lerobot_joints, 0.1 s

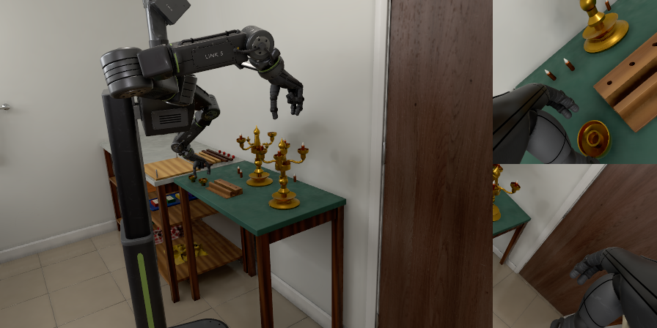R joints 72 125 -59 122 120 -63 -21, 304 -453 521, 0 0 -100, 94 34 0, 55, tips 13 5 105, 20 73 106, 5 73 105, -8 34 55, -17 33 50. L joints 58 31 147 79 -33 -77 -131, 243 555 63, 2 -8 -100, -96 -26 0, 62, tips 13 -3 104, 20 -77 106, 5 -77 105, -8 -34 55, -18 -33 50. Torso joints 930. Base. Camera -82 -1378 695, 27 92 -29, 95 -30 -6
{"right_j1.pos": 71.9, "right_j2.pos": 124.7, "right_j3.pos": -59.3, "right_j4.pos": 122.2, "right_j5.pos": 119.6, "right_j6.pos": -62.7, "right_j7.pos": -21.0, "right_grip.pos": 68, "right_thumb_x.pos": 12.8, "right_thumb_y.pos": 5.4, "right_thumb_z.pos": 104.7, "right_index_x.pos": 20.1, "right_index_y.pos": 73.1, "right_index_z.pos": 105.5, "right_middle_x.pos": 5.2, "right_middle_y.pos": 73.0, "right_middle_z.pos": 105.5, "right_ring_x.pos": -7.9, "right_ring_y.pos": 33.6, "right_ring_z.pos": 55.4, "right_little_x.pos": -17.5, "right_little_y.pos": 32.6, "right_little_z.pos": 49.8, "left_j1.pos": 57.5, "left_j2.pos": 30.7, "left_j3.pos": 146.6, "left_j4.pos": 79.0, "left_j5.pos": -32.6, "left_j6.pos": -76.6, "left_j7.pos": -130.9, "left_grip.pos": 77, "left_thumb_x.pos": 12.8, "left_thumb_y.pos": -2.7, "left_thumb_z.pos": 104.3, "left_index_x.pos": 19.9, "left_index_y.pos": -77.4, "left_index_z.pos": 105.6, "left_middle_x.pos": 5.1, "left_middle_y.pos": -77.0, "left_middle_z.pos": 105.4, "left_ring_x.pos": -8.2, "left_ring_y.pos": -33.6, "left_ring_z.pos": 55.5, "left_little_x.pos": -17.6, "left_little_y.pos": -32.9, "left_little_z.pos": 49.8, "t1.pos": 929.5, "forward.pos": 0.0, "left.pos": 0.0, "turn_left.pos": 0.0}

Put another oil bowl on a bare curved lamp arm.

{"right_j1.pos": 71.9, "right_j2.pos": 124.7, "right_j3.pos": -59.6, "right_j4.pos": 122.3, "right_j5.pos": 119.5, "right_j6.pos": -62.5, "right_j7.pos": -21.0, "right_grip.pos": 68, "right_thumb_x.pos": 12.9, "right_thumb_y.pos": 4.9, "right_thumb_z.pos": 104.7, "right_index_x.pos": 20.0, "right_index_y.pos": 73.3, "right_index_z.pos": 105.5, "right_middle_x.pos": 5.2, "right_middle_y.pos": 73.6, "right_middle_z.pos": 105.4, "right_ring_x.pos": -8.0, "right_ring_y.pos": 33.7, "right_ring_z.pos": 55.6, "right_little_x.pos": -17.2, "right_little_y.pos": 32.5, "right_little_z.pos": 49.8, "left_j1.pos": 52.0, "left_j2.pos": 28.8, "left_j3.pos": 147.5, "left_j4.pos": 73.4, "left_j5.pos": -28.6, "left_j6.pos": -74.7, "left_j7.pos": -128.8, "left_grip.pos": 66, "left_thumb_x.pos": 12.8, "left_thumb_y.pos": -8.6, "left_thumb_z.pos": 104.3, "left_index_x.pos": 19.9, "left_index_y.pos": -73.5, "left_index_z.pos": 105.6, "left_middle_x.pos": 5.1, "left_middle_y.pos": -72.2, "left_middle_z.pos": 105.4, "left_ring_x.pos": -8.3, "left_ring_y.pos": -33.7, "left_ring_z.pos": 55.0, "left_little_x.pos": -17.4, "left_little_y.pos": -32.8, "left_little_z.pos": 49.7, "t1.pos": 930.9, "forward.pos": -0.1, "left.pos": 0.2, "turn_left.pos": 0.0}
